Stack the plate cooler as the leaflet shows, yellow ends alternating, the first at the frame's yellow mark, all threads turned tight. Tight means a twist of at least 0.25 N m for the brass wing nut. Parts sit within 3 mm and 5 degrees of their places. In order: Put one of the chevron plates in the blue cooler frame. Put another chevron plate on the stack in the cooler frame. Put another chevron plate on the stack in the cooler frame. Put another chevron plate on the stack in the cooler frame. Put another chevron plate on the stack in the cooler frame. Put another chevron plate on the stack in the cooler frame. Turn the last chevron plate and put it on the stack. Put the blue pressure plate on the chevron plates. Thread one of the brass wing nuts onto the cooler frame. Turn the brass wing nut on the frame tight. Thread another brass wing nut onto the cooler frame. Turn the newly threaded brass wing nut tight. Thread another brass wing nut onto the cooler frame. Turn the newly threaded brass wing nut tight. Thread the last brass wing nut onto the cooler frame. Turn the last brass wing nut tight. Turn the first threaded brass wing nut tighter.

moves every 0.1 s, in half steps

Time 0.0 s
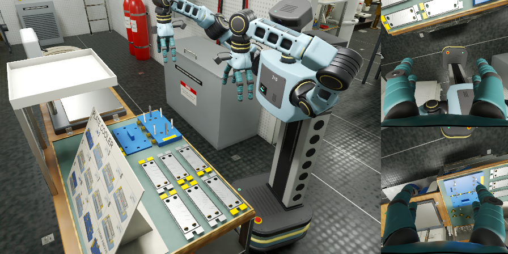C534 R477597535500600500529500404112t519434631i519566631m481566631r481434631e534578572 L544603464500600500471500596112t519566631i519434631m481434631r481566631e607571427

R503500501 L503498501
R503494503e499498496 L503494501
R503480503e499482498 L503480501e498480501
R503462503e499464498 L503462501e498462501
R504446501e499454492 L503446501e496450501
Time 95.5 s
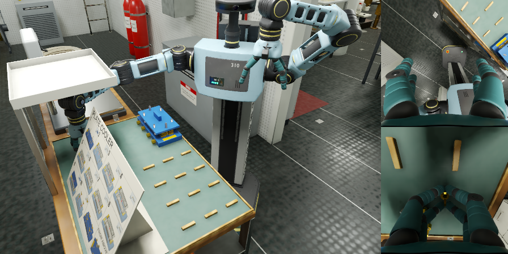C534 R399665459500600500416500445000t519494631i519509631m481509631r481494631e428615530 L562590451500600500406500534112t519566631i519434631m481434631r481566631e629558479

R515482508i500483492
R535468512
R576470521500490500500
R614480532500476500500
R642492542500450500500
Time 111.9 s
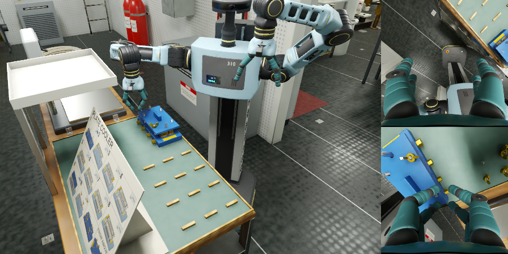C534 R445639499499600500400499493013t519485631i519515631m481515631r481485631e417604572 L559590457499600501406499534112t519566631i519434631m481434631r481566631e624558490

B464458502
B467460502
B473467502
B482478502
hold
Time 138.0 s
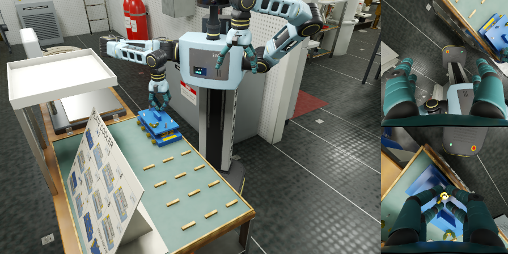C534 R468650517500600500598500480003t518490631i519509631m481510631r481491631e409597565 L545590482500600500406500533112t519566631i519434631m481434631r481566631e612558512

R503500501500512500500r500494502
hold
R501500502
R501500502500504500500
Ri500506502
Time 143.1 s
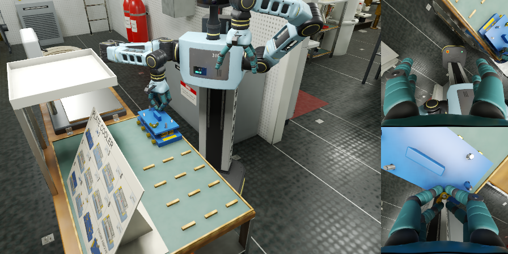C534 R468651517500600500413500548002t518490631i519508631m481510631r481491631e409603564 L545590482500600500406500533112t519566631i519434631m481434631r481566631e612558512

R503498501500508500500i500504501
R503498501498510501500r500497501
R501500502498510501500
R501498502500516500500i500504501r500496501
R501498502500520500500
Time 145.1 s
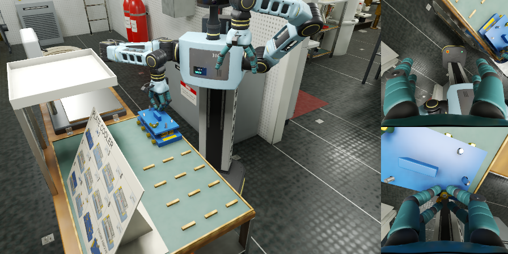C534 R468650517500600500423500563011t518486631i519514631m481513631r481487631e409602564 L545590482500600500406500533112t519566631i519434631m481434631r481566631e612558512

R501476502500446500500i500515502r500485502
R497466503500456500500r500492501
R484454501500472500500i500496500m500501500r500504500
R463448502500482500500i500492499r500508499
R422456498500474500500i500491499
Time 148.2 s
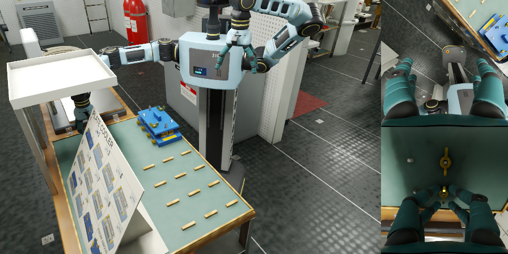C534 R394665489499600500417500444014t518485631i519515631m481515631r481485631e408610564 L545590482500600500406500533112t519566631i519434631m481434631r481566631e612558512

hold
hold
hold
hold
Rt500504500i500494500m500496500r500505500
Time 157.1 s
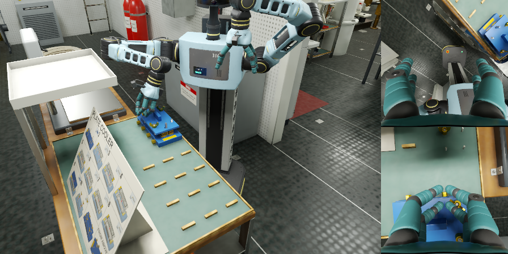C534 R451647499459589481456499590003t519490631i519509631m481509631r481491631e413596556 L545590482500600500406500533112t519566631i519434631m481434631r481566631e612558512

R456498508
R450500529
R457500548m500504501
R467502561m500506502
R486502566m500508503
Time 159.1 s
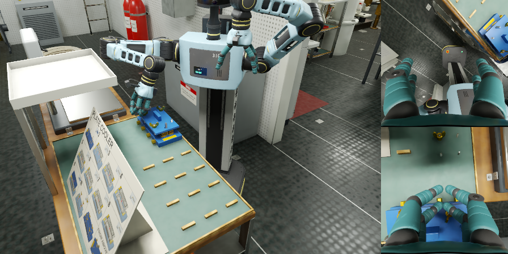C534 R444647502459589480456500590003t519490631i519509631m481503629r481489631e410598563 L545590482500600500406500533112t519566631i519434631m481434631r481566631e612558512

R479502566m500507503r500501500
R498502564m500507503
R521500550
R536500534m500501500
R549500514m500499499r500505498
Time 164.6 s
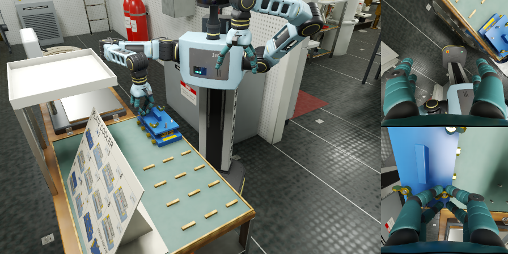C534 R451650507500600500419500441003t519490631i519509631m481510631r481491631e407601569 L545590482500600500406500533112t519566631i519434631m481434631r481566631e612558512

R501506502
hold
hold
hold
R501498502500532500500e502490499
R501498502500566500500
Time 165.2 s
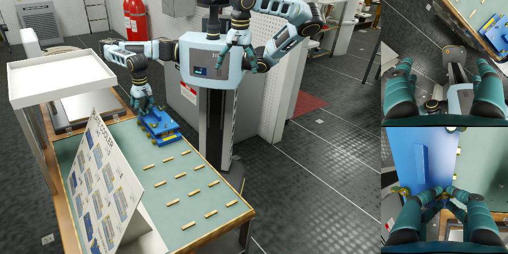C534 R451650507500600500419500441003t519490631i519509631m481510631r481491631e407601569 L545590482500600500406500533112t519566631i519434631m481434631r481566631e612558512

R501498502500600500500
R503498501498622501500
R501500502499634503500
R501500502499640503500
R501500502500640500500i500501501e500494500
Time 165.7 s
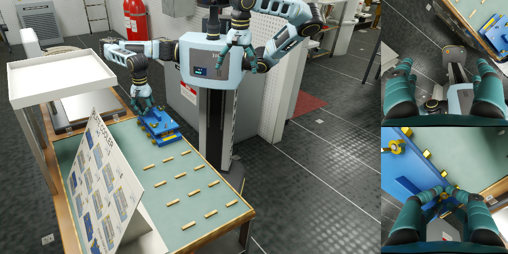C534 R451650507499600500401499517002t519490631i519509631m481510631r481491631e407601569 L545590482500600500406500533112t519566631i519434631m481434631r481566631e612558512

R501500502500640500500r500499500
R501500502500640500500
R501500502498640501500
R501500502498642501500i500502501e502494499
R501500502498642501500
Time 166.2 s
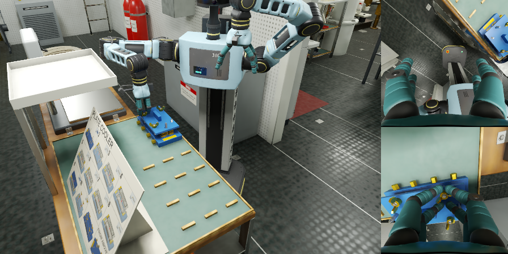C534 R451650507500600500475500597002t519490631i519508631m481510631r481491631e407600570 L545590482500600500406500533112t519566631i519434631m481434631r481566631e612558512

R501500502500642500500
R501500502500640500500i500503501e502490499
R501500502500640500500r500498501
R501500502500640500500
R501500502500642500500
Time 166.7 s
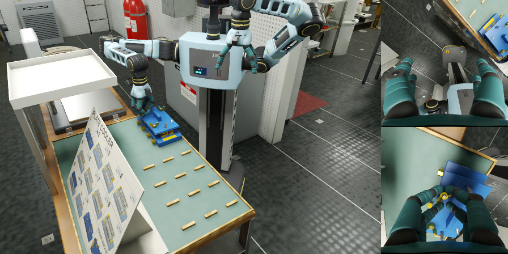C534 R451650507500600500571500570002t519490631i519509631m481510631r481491631e407598570 L545590482500600500406500533112t519566631i519434631m481434631r481566631e612558512

R499500503500636500500
R499500503500614500500i500504501
R499500503500584500500r500497501
R501500502500556500500e502490499
R501500502500538500500r500496502
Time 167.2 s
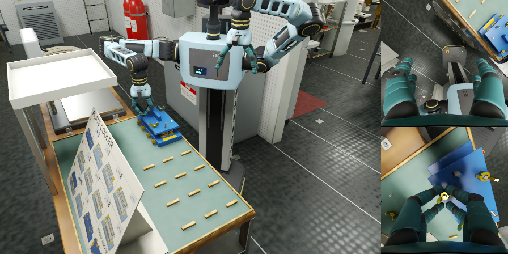C534 R451650507500600500600500500003t519490631i519509631m481510631r481492631e407598570 L545590482500600500406500533112t519566631i519434631m481434631r481566631e612558512

R501500502500528500500
R501500502500526500500r500495502
R501500502498524501500i500504501
R501500502498524501500
R501500502500524500500r500494502
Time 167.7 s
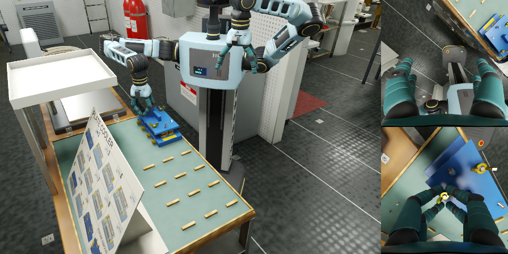C534 R451650507499600500598501481003t519490631i519509631m481510631r481492631e408597570 L545590482500600500406500533112t519566631i519434631m481434631r481566631e612558512

R501500502500524500500
R501500502500524500500
R501500502500524500500r500493502
R501500502500524500500
R501500502500526500500i500504502
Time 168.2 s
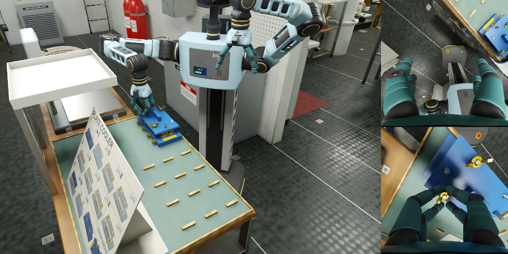C534 R451650507500600500594501465003t519490631i519509631m481510631r481492631e408597570 L545590482500600500406500533112t519566631i519434631m481434631r481566631e612558512

R501500502500526500500r500493502
R501500502500524500500r500492502
R499500503500522500500i500505502
R499500503500520500500
R499500503500516500500r500492502
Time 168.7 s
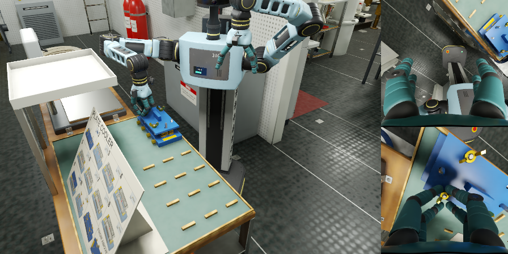C534 R451650507500600501587501450002t519490631i519509631m481510631r481491631e408597570 L545590482500600500406500533112t519566631i519434631m481434631r481566631e612558512

hold
hold
Rr500491502
Ri500506501
hold
R499498503498478501500
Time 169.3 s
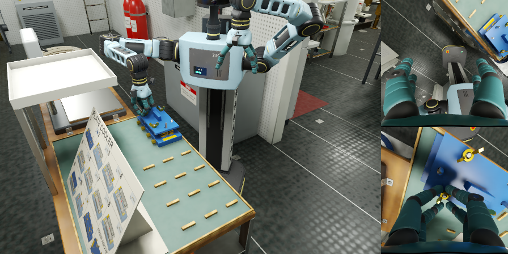C534 R451650507500600501585501447003t519490631i519509631m481510631r481491630e408597570 L545590482500600500406500533112t519566631i519434631m481434631r481566631e612558512

R501494502500438500500i500506502
R501488502500398500500
R501482502500372500500i500501500r500496501e501496497
R501478502500360500500i500497499r500504499
R503480501500356500500i500496499r500506499
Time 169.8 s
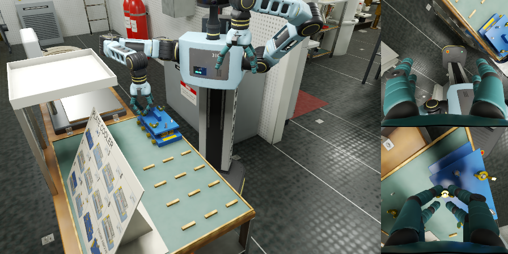C534 R450648507500600500599500515007t519490631i519513632m481510631r481484632e408597570 L545590482500600500406500533112t519566631i519434631m481434631r481566631e612558512

R503486501500354500500i500496499r500506499
R503492501500354500500r500504499
R501496502500354500500e501502497
R501498502500354500500
R501498502500354500500
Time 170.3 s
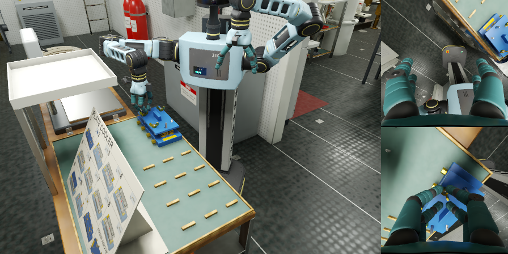C534 R451646507500600500533500594003t519490631i519510631m481510631r481490631e408598569 L545590482500600500406500533112t519566631i519434631m481434631r481566631e612558512

R501500504500354500500
R501500502500356500500
R501500502500356500500e501500497
R501502502500354500500
R501506502500354500500
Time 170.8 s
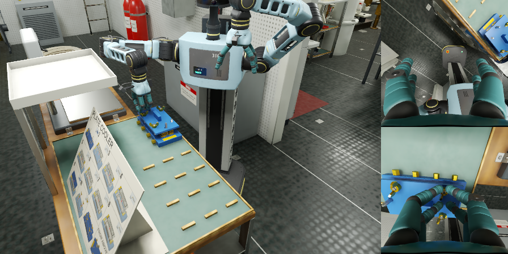C534 R451646507500600500432499574003t519490631i519510631m481510631r481490631e407599569 L545590482500600500406500533112t519566631i519434631m481434631r481566631e612558512

R501514502500380500500
R501522502500426500500
R501522504
R501514502
R503506501
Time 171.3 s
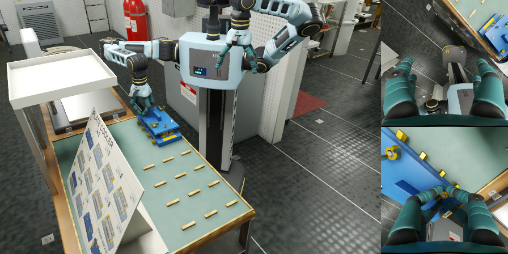C534 R451650507499600500404499528003t519490631i519510631m481510631r481490631e407601569 L545590482500600500406500533112t519566631i519434631m481434631r481566631e612558512

hold
hold
hold
R501498502500512500500
R501498502500524500500
R501500502500528500500
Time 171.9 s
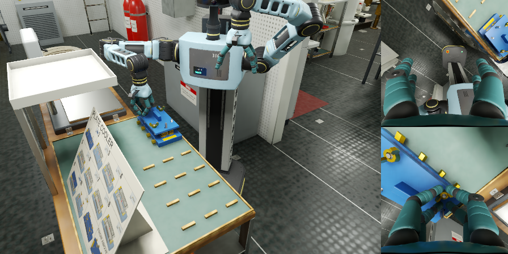C534 R451650507500600500406499533003t519490631i519510631m481510631r481490631e407601569 L545590482500600500406500533112t519566631i519434631m481434631r481566631e612558512

R501500502500526500500
R501500502500524500500
R501498502500524500500
R501498502500524500500
R501498502498524501500
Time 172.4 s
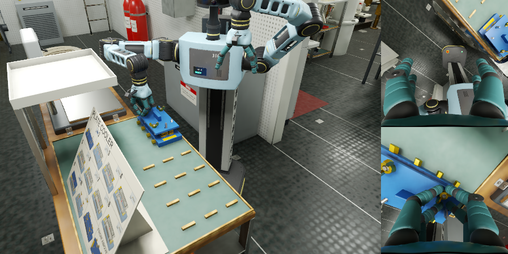C534 R451650507500600501414499551002t519490631i519509631m481510631r481490631e407601569 L545590482500600500406500533112t519566631i519434631m481434631r481566631e612558512

R501498502498524501500
R501498502500524500500
R501498502500524500500i500502501
R501498502500524500500
R501498502500520500500
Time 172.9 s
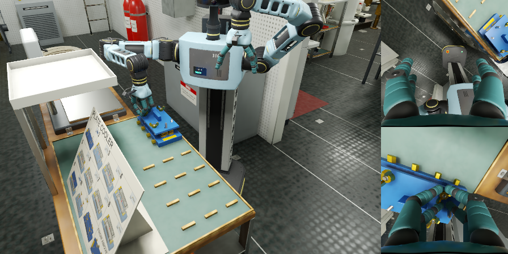C534 R451650507500600500423500564002t519490631i519508631m481510631r481491631e407601569 L545590482500600500406500533112t519566631i519434631m481434631r481566631e612558512

R501498502500516500500i500503501r500499501
R501498502500512500500
R501498502500510500500
R501500502500510500500e500494500
R501500502500510500500i500503501e500494500
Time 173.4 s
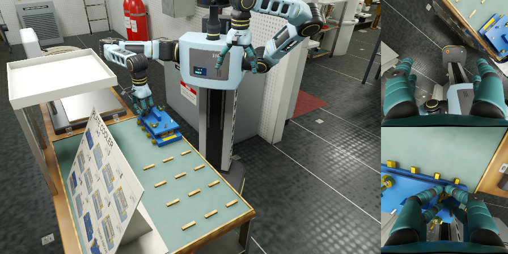C534 R451650507500600500429500570002t519490631i519508631m481510631r481491631e407601569 L545590482500600500406500533112t519566631i519434631m481434631r481566631e612558512

R501500502500510500500i500504501e501496497
R501500502501510502500e501496497
R501500502501510502500r500498500
R501500502500510500500
R501500502500512500500
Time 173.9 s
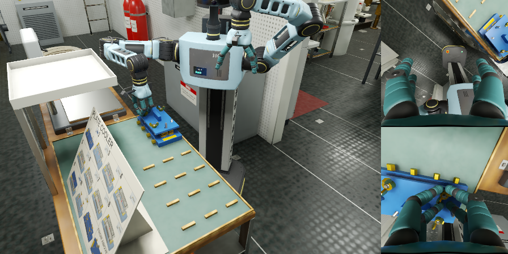C534 R451650507499600501432499574002t519490631i519509631m481510631r481492631e407600569 L545590482500600500406500533112t519566631i519434631m481434631r481566631e612558512

R501498502500512500500r500497501
R501498502500516500500i500504502
R501498502498520501500r500497501
R501498502498524501500i500505502
R501500502500526500500
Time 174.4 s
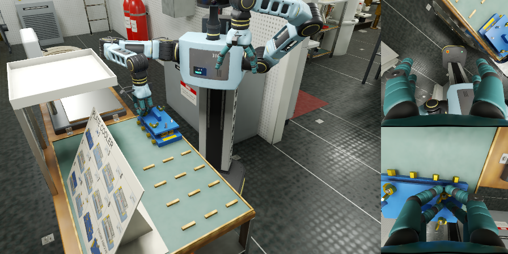C534 R451650507499600500441500581002t519490631i519509631m481510631r481491631e407600569 L545590482500600500406500533112t519566631i519434631m481434631r481566631e612558512

R501500502500526500500r500497501
R501500502500526500500
R501500502500526500500r500496501
R501500502500498500500r500495502
Ri500507502r500494502
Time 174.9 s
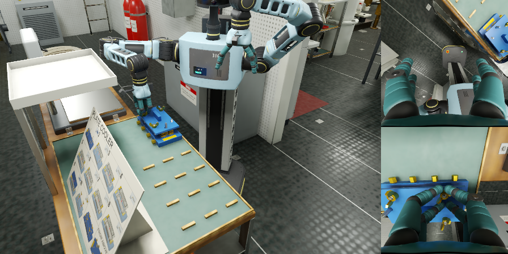C534 R451650507499600500450499587001t519490631i519508631m481510631r481492630e407600569 L545590482500600500406500533112t519566631i519434631m481434631r481566631e612558512

hold
Ri500507502r500494502
hold
R501498502500500500500t500495500i500513501m500505500r500487502
R501494502500476500500i500514501r500486502
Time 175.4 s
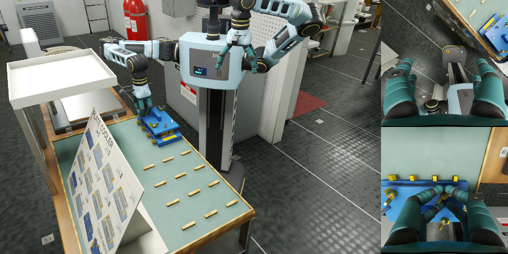C534 R451650507499600500447499585003t519489631i519509631m481511631r481492630e407600569 L545590482500600500406500533112t519566631i519434631m481434631r481566631e612558512

R501488502500452500500i500516501r500485502
R501476502500446500500i500515502r500485502
R498466501500454500500i500508501
R482454497500464500500i500496500r500502500
R460452494500464500500i500492499r500507499
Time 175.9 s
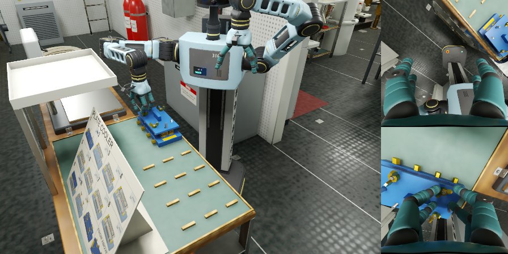C534 R450645507499600500422499563022t519485631i519523632m481515631r481477632e407599569 L545590482500600500406500533112t519566631i519434631m481434631r481566631e612558512

R427486488500438500500r500508499
R400530482500406500500e490516533
R390582479500382500500
R395608475500372500500
R392602459498376501500i500499500
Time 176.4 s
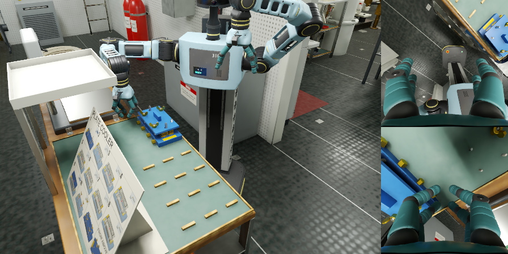C534 R431653502501600501400501501015t519485631i519516631m481515631r481485631e406603574 L545590482500600500406500533112t519566631i519434631m481434631r481566631e612558512

R383574439498390501500
R378532422499424503500
R382500416497460503500
R404486424497486503500
R428484439
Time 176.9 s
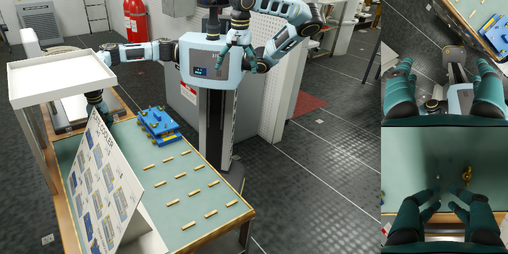C534 R406660487501600501413502451014t519485631i519515631m481515631r481485631e409606564 L545590482500600500406500533112t519566631i519434631m481434631r481566631e612558512

R451492459
R469496474
R483500487
hold
hold
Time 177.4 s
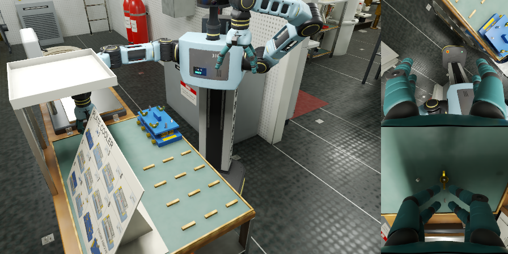C534 R398660481500600500413501451014t519485631i519515631m481515631r481485631e411606557 L545590482500600500406500533112t519566631i519434631m481434631r481566631e612558512

hold
hold
R515504480500494500500
R524510463500488500500
R524522463
R514528479
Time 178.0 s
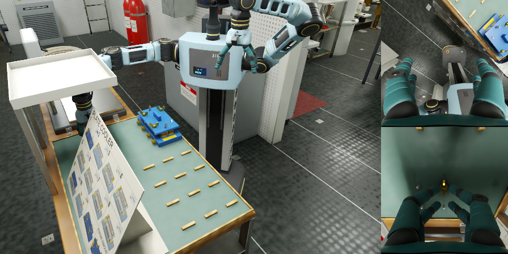C534 R401662476500600500415500447014t519485631i519515631m481515631r481485631e414607552 L545590482500600500406500533112t519566631i519434631m481434631r481566631e612558512

R505528496
R503518503
R501510504
hold
hold
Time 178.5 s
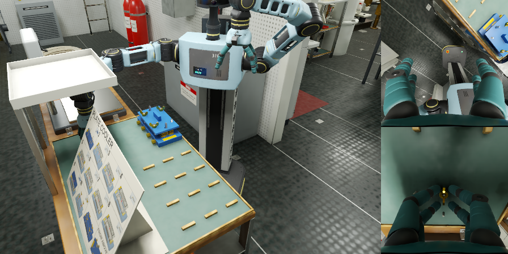C534 R401666476500600500415500447014t519485631i519515631m481515631r481485631e414608551 L545590482500600500406500533112t519566631i519434631m481434631r481566631e612558512

hold
hold
hold
Rt500505500i500496500m500495500r500505500
hold
Rt500505500i500495500r500505500
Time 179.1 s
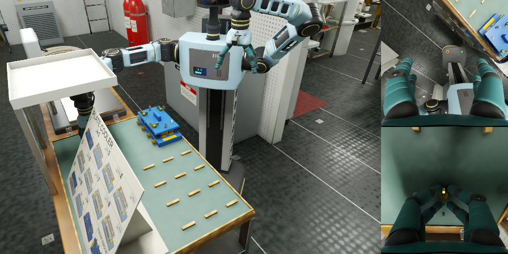C534 R401666476500600500415500447008t519489631i519513631m481512631r481488631e414608551 L545590482500600500406500533112t519566631i519434631m481434631r481566631e612558512

Rt500506500i500495500m500495500r500505500
Ri500495500m500495500r500505500
Rt500503500i500495500m500495500r500505500
Rt500503499i500497499m500497499r500504499
Rt500507496i500491495m500492495r500510495
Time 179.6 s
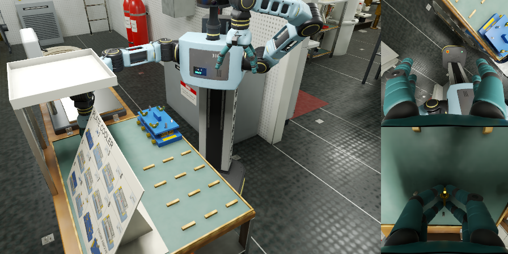C534 R401666476500600500415500447001t519493632i519509632m481508632r481491632e414608551 L545590482500600500406500533112t519566631i519434631m481434631r481566631e612558512

Rt500511494i500485492m500486492r500515491
Rt500511494i500484492m500484492r500516491
R508488504
R520470510e495480512
R550464524e486478528
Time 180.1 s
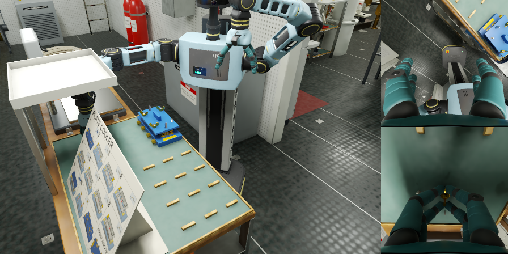C534 R403663476500600500415500447000t519494631i519509631m481507630r481493631e414607552 L545590482500600500406500533112t519566631i519434631m481434631r481566631e612558512

R590476542
R626488556500498500500
R644488560
R648474555502480499500
R645452543502450499500
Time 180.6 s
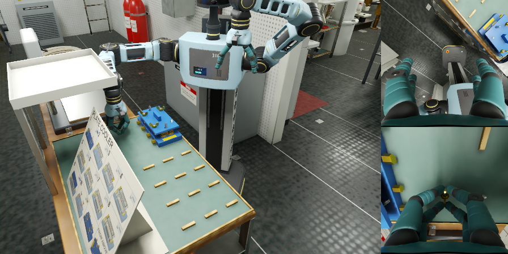C534 R430659487498600499419498441000t519494631i519509631m481507630r481493631e410605561 L545590482500600500406500533112t519566631i519434631m481434631r481566631e612558512

R638428531501418497500
R633408520501396497500
R631404514504384499500e532458450
R634408511504378499500
R638434512504382499500
